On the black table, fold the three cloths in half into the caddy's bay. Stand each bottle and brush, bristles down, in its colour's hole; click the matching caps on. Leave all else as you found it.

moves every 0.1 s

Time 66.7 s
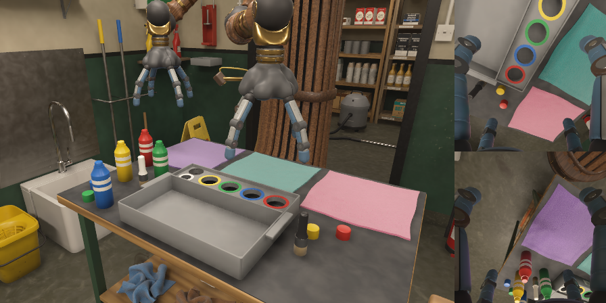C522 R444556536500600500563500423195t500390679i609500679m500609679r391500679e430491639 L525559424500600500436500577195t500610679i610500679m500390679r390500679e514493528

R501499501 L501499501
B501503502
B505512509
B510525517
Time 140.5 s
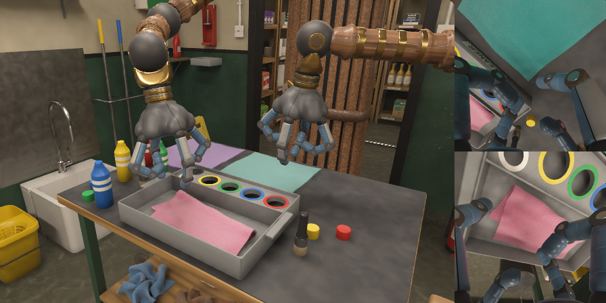C522 R474578412518598488562479425101t500410679i534500632m500530679r466500632e452491524 L544573439489599506556501583037t500527677i535500632m500470678r466500632e654503427

R501509493497488501500 L518508530e513507511
R502510493497488501500 L518508530e513507511
R501510494497488501500 L518508531e512507510
R501509494496489501500 L517508530
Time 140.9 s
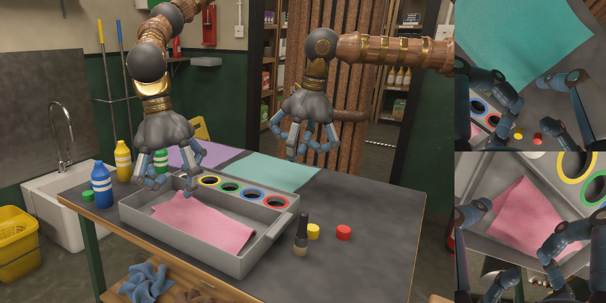C522 R474583409519597487575477438101t500410679i534500632m500530679r466500632e454491520 L552577452489599506556501583037t500527677i535500632m500470678r466500632e661506433

R501507495497491500500 L514506524
R501505497498493500500 L510504518
L505502510
hold
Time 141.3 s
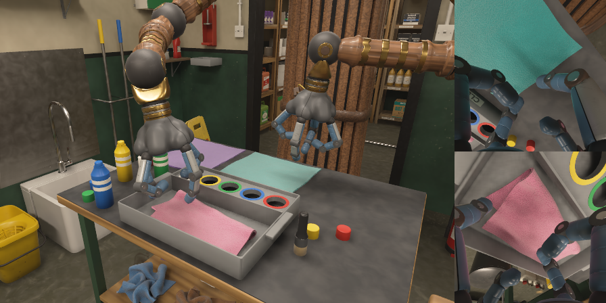C522 R474585407520597487580476446101t500410679i534500632m500530679r466500632e456492519 L555579458490599506556501583037t500527677i535500632m500470678r466500632e665508435

hold
R500499501
L501499501
hold
R500500502
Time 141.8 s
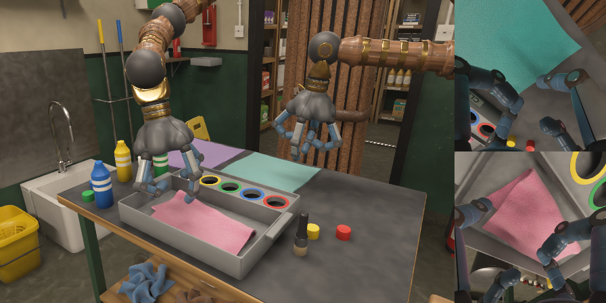C522 R474585407520597486580476445101t500410679i534500632m500530679r466500632e456492519 L555579458490599507556500583037t500527677i535500632m500470678r466500632e665508435

R500502502
R500504501
R501505501
R501507501
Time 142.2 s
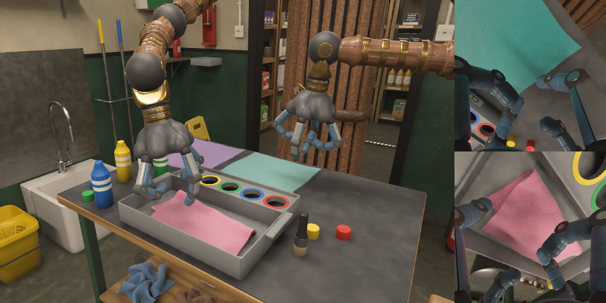C522 R474587407520597486580476445101t500410679i534500632m500530679r466500632e457493518 L555579458490599507556500583037t500527677i535500632m500470678r466500632e665508435

R501508502
R501507502
R501507501
R500506501
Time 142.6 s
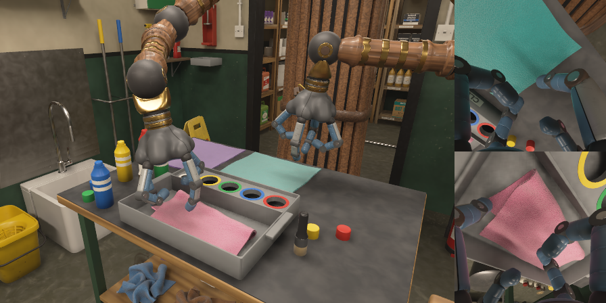C522 R475591407520597486580476445101t500410679i534500632m500530679r466500632e459494518 L555579458490599507556500583037t500527677i535500632m500470678r466500632e665508435

R500504501
R500502501
hold
hold
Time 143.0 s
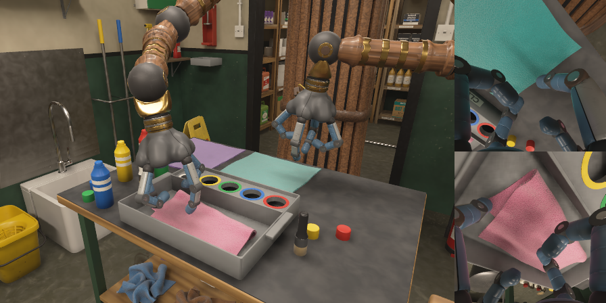C522 R475592407520597487580476445101t500410679i534500632m500530679r466500632e459494517 L555579458490599507556500583037t500527677i535500632m500470678r466500632e665507435

R500501500
R499500498
R498500497
R497500496
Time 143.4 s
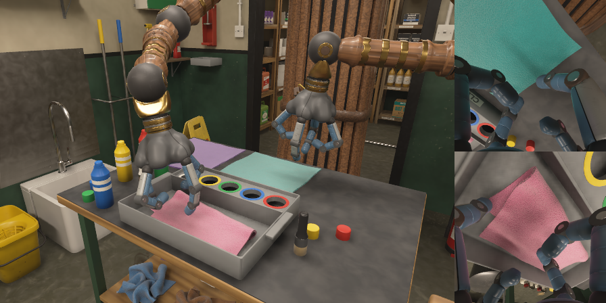C522 R474592406520597487580477445101t500409679i534500632m500530679r466500632e460494516 L555579458490599507556500583037t500527677i535500632m500470678r466500632e665508435

R497500495
R498500494e506494489
R498500494
R497500495
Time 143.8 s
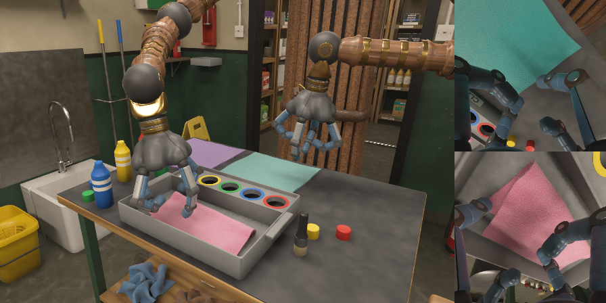C522 R473592403520597487580477445101t500409679i534500632m500530679r466500632e462492512 L555579458490599507556500583037t500527677i535500632m500470678r466500632e665507435

R497499495
R497500495
R498500496
R499499497
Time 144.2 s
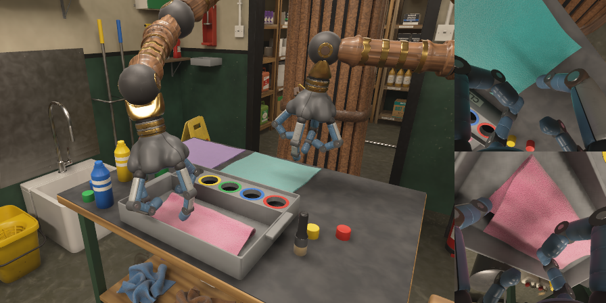C522 R472592400520597487580477445101t500409679i534500632m500530679r466500632e464491509 L555579458490599507556500583037t500527677i535500632m500470678r466500632e665507435

hold
hold
R500500502
hold
hold
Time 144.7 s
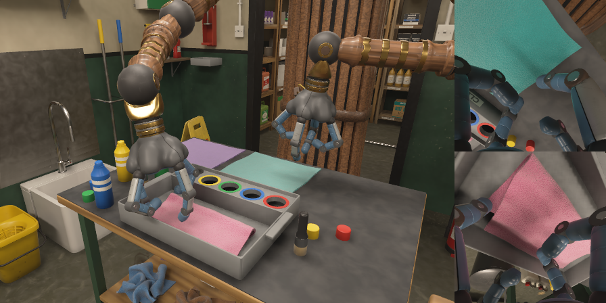C522 R472592400520597487580476445101t500410679i534500632m500530679r466500632e465490509 L555579458490599507556500583037t500527677i535500632m500470678r466500632e665507435

R500500500
R499500498
R498500496
R498500495
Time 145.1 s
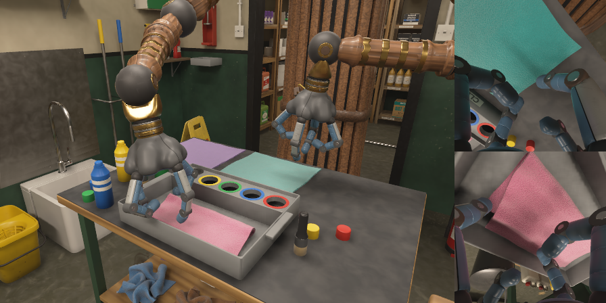C522 R471592398520597487580476445101t500409679i534500632m500530679r466500632e466490507 L555579458490599507556500583037t500527677i535500632m500470678r466500632e665507435

R498500495
R498499495
R498499495
R498500495
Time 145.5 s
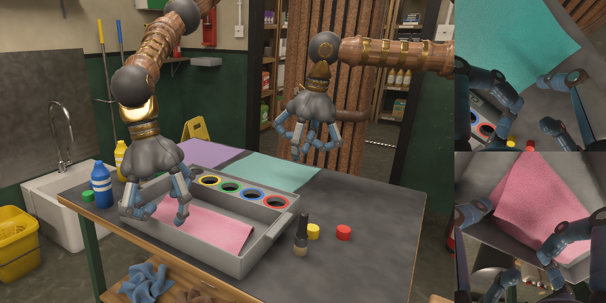C522 R470592395520597487580476445101t500409679i534500632m500530679r466500632e469488503 L555579458490599507556500583037t500527677i535500632m500470678r466500632e665507435

R498499495
R498499495
R498500496
R499499498
